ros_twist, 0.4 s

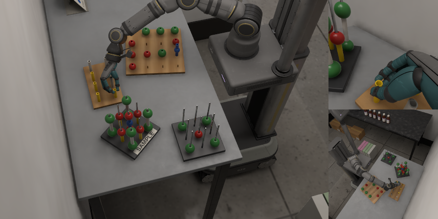R 632 63 62, -20 57 -80, 94 34 0, 8, tips 13 28 105, 18 49 105, 3 48 106. Base. Camera 718 1083 1484, -15 -52 -84, -96 27 1

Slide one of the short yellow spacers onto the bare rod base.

twist: {linear: {x: 0.000, y: -0.001, z: 0.035}, angular: {x: 0.00, y: 0.00, z: 0.00}}
gripper: {position: 0.000}
thumb: {thumb_x: 0.003, thumb_y: 0.013, thumb_z: -0.004}
index: {index_x: 0.000, index_y: -0.005, index_z: 0.001}
middle: {middle_x: 0.002, middle_y: -0.005, middle_z: -0.003}
cmd_vel: {linear: {x: 0.000, y: 0.000}, angular: {z: 0.000}}
